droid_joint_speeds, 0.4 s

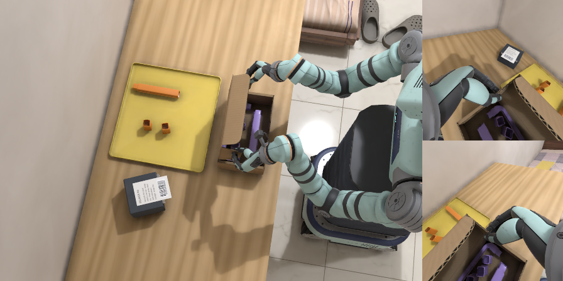R joints 41 -1 -7 115 36 -136 157, 561 -127 965, 59 49 -64, 30 -87 -39, 2, tips 13 32 105, 17 45 104, 3 48 105. L joints 40 -1 -10 116 32 -135 159, 556 117 964, 63 -47 -62, -29 -88 38, 2, tips 13 -30 104, 17 -42 104, 2 -46 106. Torso joints 221. Base. Camera 517 577 2567, 7 -29 -95, -98 -18 -2

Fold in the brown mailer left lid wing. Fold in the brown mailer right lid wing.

[-0.52, 0.44, -0.60, 0.36, -0.60, 0.86, 0.20, 1.00, 0.000, 0.000, 0.000, 0.000, 0.000, 0.000, 0.000, 0.000, 0.000, -0.48, 0.46, -0.74, 0.27, -0.84, 0.77, 0.37, 1.00, 0.000, 0.000, 0.000, 0.000, 0.000, 0.000, 0.000, 0.000, 0.000, 0.000, 0.000, 0.000, 0.000]
